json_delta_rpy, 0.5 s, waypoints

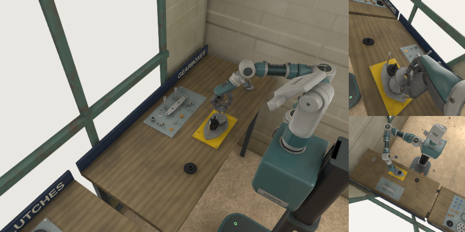R 412 -271 140, -12 17 -98, 81 58 0, 10, tips 18 29 107, 19 63 108, 7 45 63, -10 43 56, -22 41 50. Base. Camera 64 644 1091, 39 -56 -73, -82 -57 0

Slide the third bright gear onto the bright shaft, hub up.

{"arm": {"position": {"x": 1.2, "y": -1.4, "z": -19.5}, "rotation": {"roll": 0.1, "pitch": 0.1, "yaw": 1.5}, "grip": 0.00, "thumb": {"thumb_x": -0.2, "thumb_y": 8.6, "thumb_z": -4.2}, "index": {"index_x": 1.0, "index_y": -10.3, "index_z": -5.1}, "middle": {"middle_x": 0.0, "middle_y": -0.5, "middle_z": 0.7}, "ring": {"ring_x": -0.3, "ring_y": -0.6, "ring_z": 0.2}, "little": {"little_x": 0.3, "little_y": 0.0, "little_z": 0.0}}}
